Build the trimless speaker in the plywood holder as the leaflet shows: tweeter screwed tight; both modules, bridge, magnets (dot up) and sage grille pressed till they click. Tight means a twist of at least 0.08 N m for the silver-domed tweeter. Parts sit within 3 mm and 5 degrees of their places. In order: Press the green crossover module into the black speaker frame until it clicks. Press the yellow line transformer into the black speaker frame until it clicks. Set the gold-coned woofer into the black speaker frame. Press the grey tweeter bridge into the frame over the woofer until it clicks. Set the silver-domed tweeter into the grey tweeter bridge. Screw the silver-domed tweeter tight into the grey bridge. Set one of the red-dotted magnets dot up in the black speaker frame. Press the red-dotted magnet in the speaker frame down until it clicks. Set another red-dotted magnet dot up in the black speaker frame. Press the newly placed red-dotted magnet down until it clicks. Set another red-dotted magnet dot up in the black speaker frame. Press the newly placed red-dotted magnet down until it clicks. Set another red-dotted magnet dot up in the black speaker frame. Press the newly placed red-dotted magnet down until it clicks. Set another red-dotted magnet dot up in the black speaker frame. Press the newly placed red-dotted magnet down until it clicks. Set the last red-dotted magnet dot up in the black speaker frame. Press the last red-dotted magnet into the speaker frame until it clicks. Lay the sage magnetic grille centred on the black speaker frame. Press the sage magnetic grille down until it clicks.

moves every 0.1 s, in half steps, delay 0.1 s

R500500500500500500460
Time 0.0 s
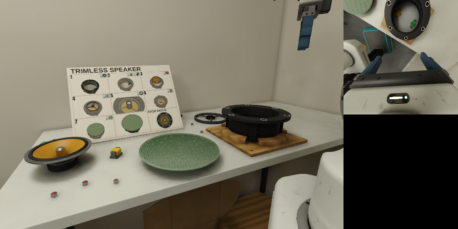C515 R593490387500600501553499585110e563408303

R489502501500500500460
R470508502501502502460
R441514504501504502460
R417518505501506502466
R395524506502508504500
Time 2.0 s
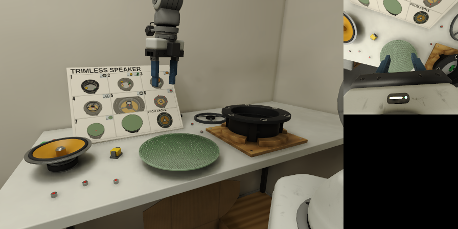C515 R492514393492599510573499568058e538412316

R487502500
hold
R498500501
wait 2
R498500501
R484506499500504500500
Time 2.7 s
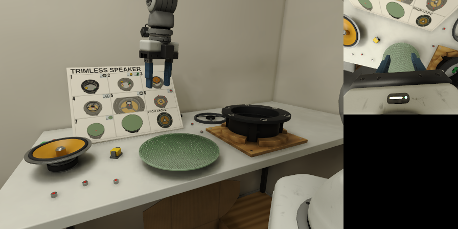C515 R489515393491599510574500567058e536413317

R466512500500508500500
R444522500500512500500
R423530500500514500500
R405538500500518500500
R394540500500522500500
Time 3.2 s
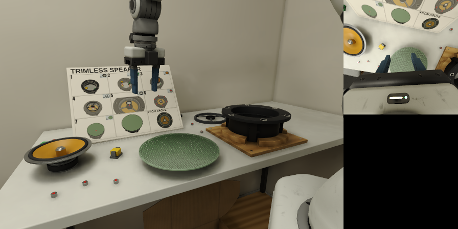C515 R476520393492599511580500560058e530416321

R387542501500524500500
R386542499501524502500
R386544499501524502500
R389544500501522502500
R387544501500522500500
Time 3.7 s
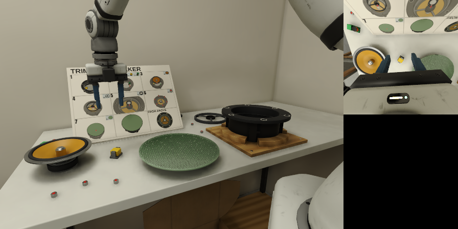C515 R447531393494599512591500542058e511428328

R387542501500524500500
R386542499501524502500
R388544498501522502500
R389544500501522502500
R389544500501524502500
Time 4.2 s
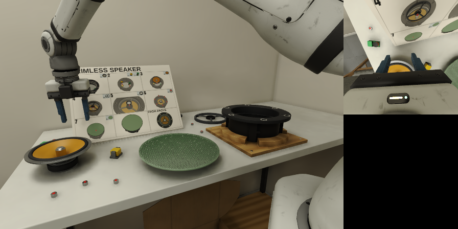C515 R418542393497599513597500522058e491447333

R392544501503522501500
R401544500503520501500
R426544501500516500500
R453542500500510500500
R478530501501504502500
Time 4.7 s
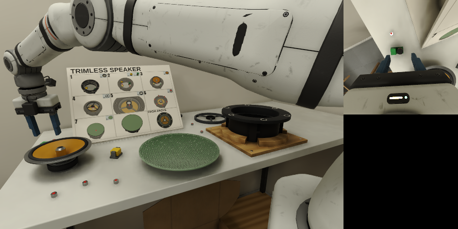C515 R394553392500599513600499505058e473480335

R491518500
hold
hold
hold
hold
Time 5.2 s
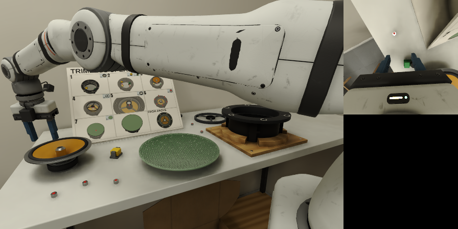C515 R392557393500599514600500504058e471489336

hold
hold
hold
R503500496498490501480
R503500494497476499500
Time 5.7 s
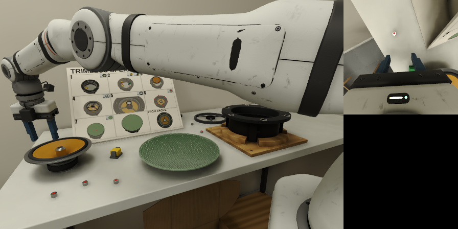C515 R392557392499599514600500504058e471489336

R504498491496462500500
R505498488495450498500
R508498485495438498500
R509498482495428498500
R510500481494424497500
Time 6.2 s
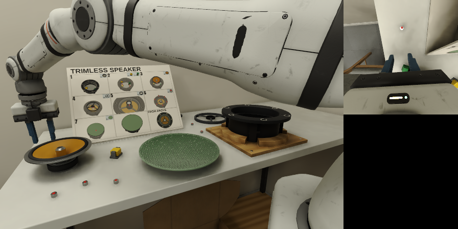C515 R394557390496599509589500545038e473482336

R511500483493424495500
R511500483494424494500
R511498483495426496500
R511498483497428495500
R511500483497432495500
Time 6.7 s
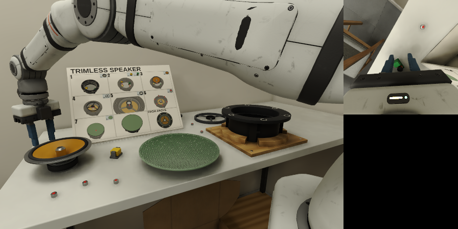C515 R397557385496600502542500591038e475477335

R509500486497444495500
R508498489500458496500
R504498495501472497500
R503498496499484498500
hold
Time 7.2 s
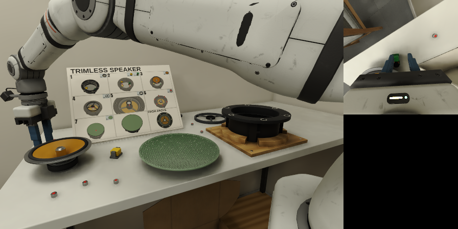C515 R398557382500600500503500600038e475475334

hold
hold
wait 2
R500518500
R502534499
R502538499
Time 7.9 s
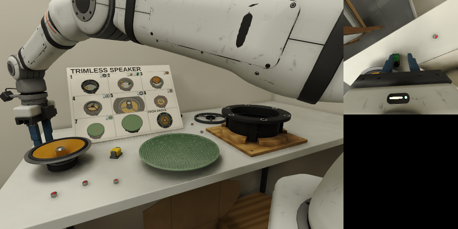C515 R398558382500600500502500600038e474476335

R500524500
hold
hold
R500524500502500499462
hold
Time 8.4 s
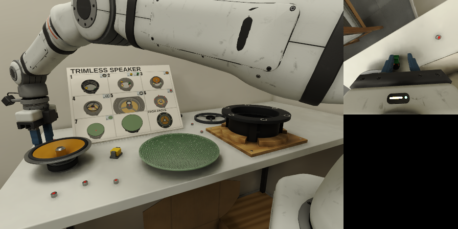C515 R398560382500600499502501600038e474478335

hold
hold
hold
hold
hold
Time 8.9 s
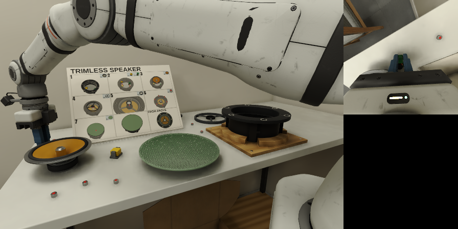C515 R398560382499600499502501600012e474478335

hold
hold
hold
R500512500
R500498500
R500488500
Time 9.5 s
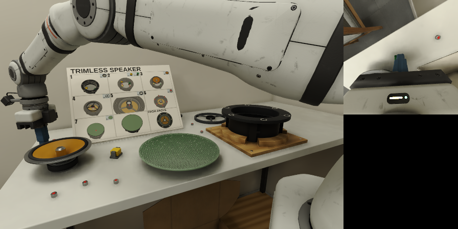C515 R398560382500600500502500600000e474477335

R500480500
R502482499
hold
hold
hold
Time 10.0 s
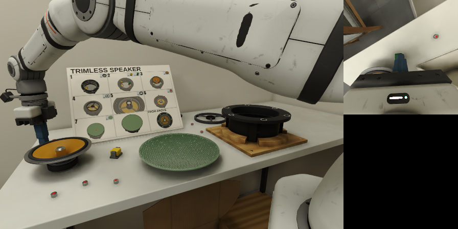C515 R399557382500600500502500600000e475475335

R501498497500508500533
R503500494500516500500
R506500490500522500500
R506500490500524500500
R504498491500518500500
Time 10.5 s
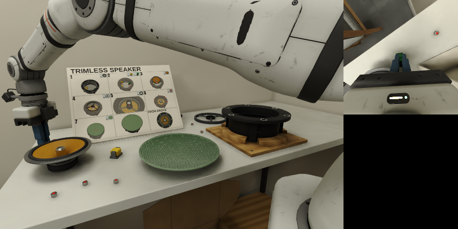C515 R399558381500600500511500599012e475474334

R503500494500510500500
R501498497500504500500
hold
hold
hold
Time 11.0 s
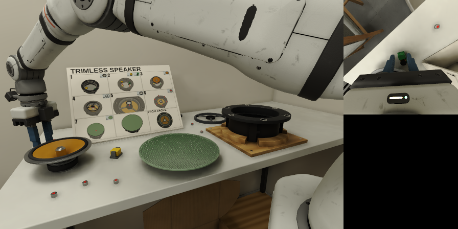C515 R400557380500600500520500598033e475472333

hold
R501506502
R501514502
R502524499
R502526499
R502522499
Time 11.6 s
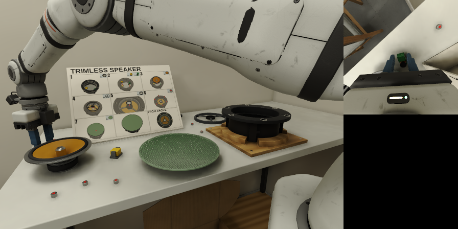C515 R400561380500600500520500598033e475473334

R500514500
hold
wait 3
R500500500500500500467
hold
hold
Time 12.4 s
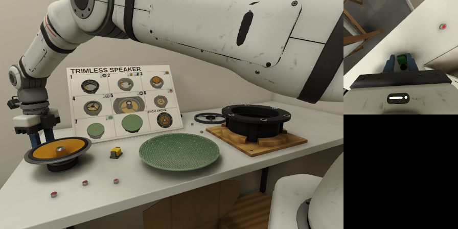C515 R400563380500600500520500598033e474475334

hold
hold
hold
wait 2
R501496502500496500500
R498492505500490500500
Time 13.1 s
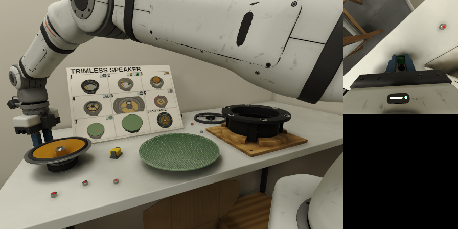C515 R400563380500600500520500598023e474475334

R490492512500474500500
R486496516500460500500
R484500522500452500500
R484500522500452500500
R486500521500454500500
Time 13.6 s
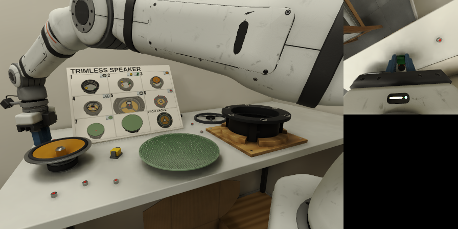C515 R397562383500600500495500600023e473481335

R487502518500458500500
R491504514500472500500
R495506507500488500500
R498504501
hold
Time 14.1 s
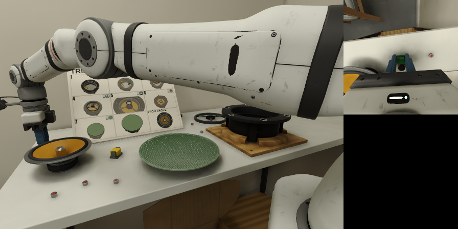C515 R394563387500600500466500594023e472493337

hold
hold
R500498500500500500535
hold
hold
hold
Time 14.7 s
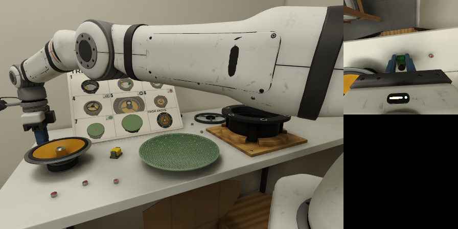C515 R394563387500600500466500594029e472493337

hold
hold
hold
hold
R500490500
R500474500
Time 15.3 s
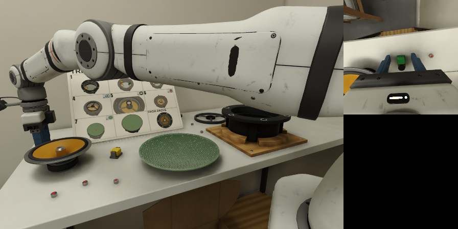C515 R394563387501600500466500594058e472493337

R503464501501510502500
R504468500501528502500
R506480499500548500500
R506492499499562498500
R507498501500568500500
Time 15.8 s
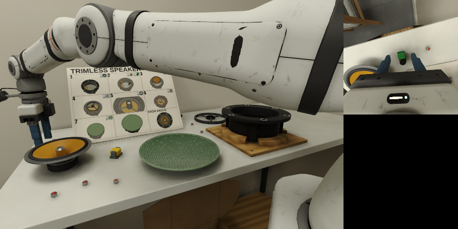C515 R395557387500600500483500599058e473487337

R510498502500570500500
R509498500500572500500
R507500501500572500500
R507500501500570500500
R509498500500570500500
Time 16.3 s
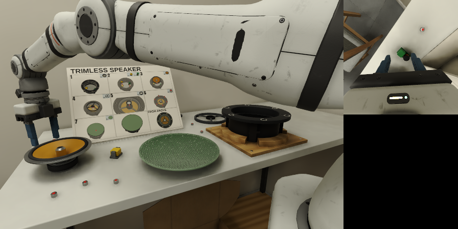C515 R397557387500600500544500590058e474483337

R509500500500570500500
R506500499502566499500
R506498499502558499500
R504498500500546500500
R504500500500532500500
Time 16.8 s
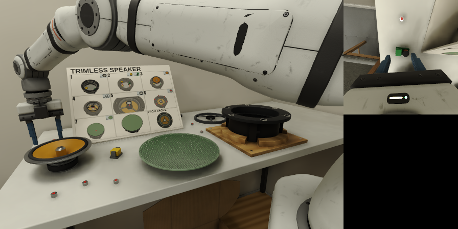C515 R399556387500600500587500550058e475480337

R503500501500518500500
R502500499500508500500
R502498499500504500500
hold
hold
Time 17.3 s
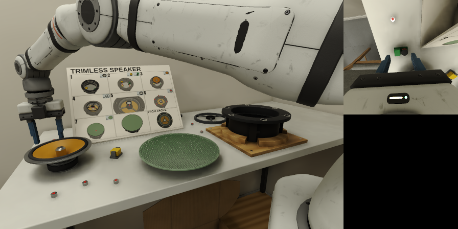C515 R399556387500600500594500534058e475479337

hold
R500500500
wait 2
R500508500
R501518502
R503530501
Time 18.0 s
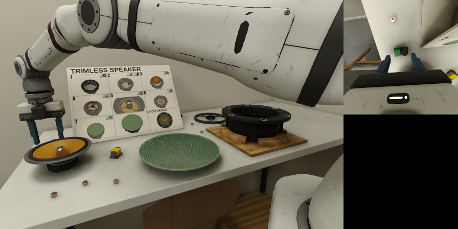C515 R399557387500600500594500534058e475479337

R503532501
R502524499
R500514500
hold
hold
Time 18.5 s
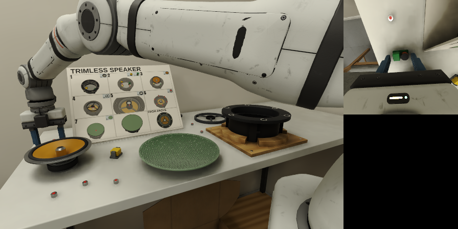C515 R400564388500600500594500534058e474482338

hold
R502500499500500500460
R502500499500500500460
R500498500500500500460
hold
R500500500500500500460
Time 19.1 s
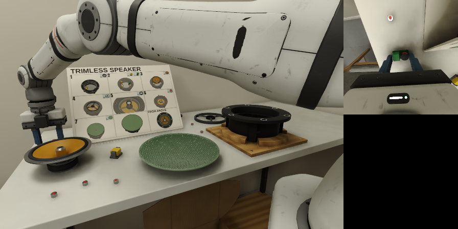C515 R400563388500600500594500534044e474482338

R502500499500500500490
R502500499500500500490
R500500500500500500490
hold
hold
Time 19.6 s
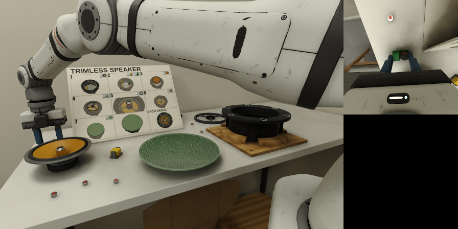C515 R400563388500600500594500534043e474482338

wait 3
R500482500
R504462503500502500500
R517436507500506500500
R537422514500512500500
R568422521500516500500
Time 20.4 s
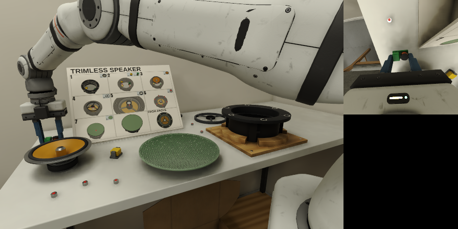C515 R402555389500600500595500532043e476477337

R594434523500520500500
R615454521500520500500
R623468519500520500500
R627478517499520498500
R625482518499520498500
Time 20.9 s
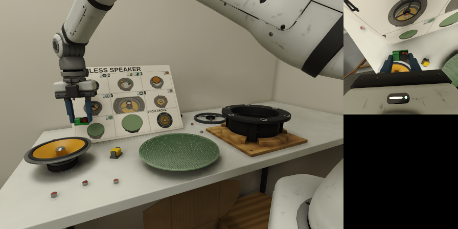C515 R428542394499600500599501515043e491451338

R627484517499518498500
R627482517500518500500
R627482517500518500500
R624482516499518498500
R624484516499518498500
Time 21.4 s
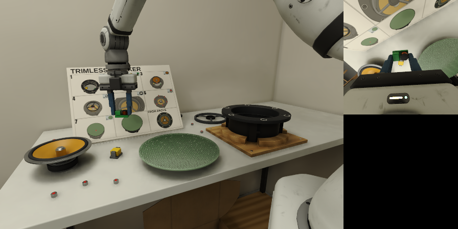C515 R460538399499600500600501499043e510434337

R625484518499518498500
R627484517500518500500
R627484517500518500500
R627482517499518498500
R625482518499518498500
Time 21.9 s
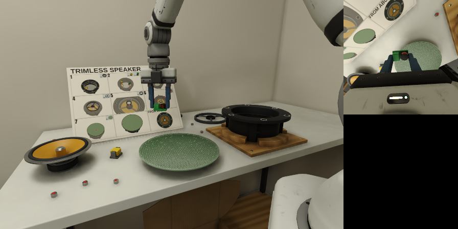C515 R493534403499600500598501482043e527425335

R625484518501520497500
R625484518501520497500
R627484517499520498500
R625486518500520500500
R627490517500526500500
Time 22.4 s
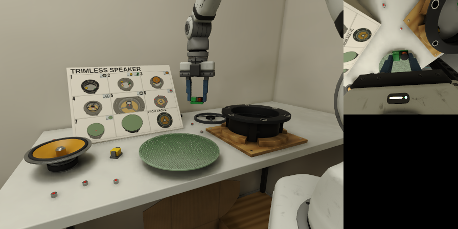C515 R525530408499600500594500466043e542420334

R627494517501532497500
R627500517499540498500
R626506515499548498500
R626510515500554500500
R626514515501558497500
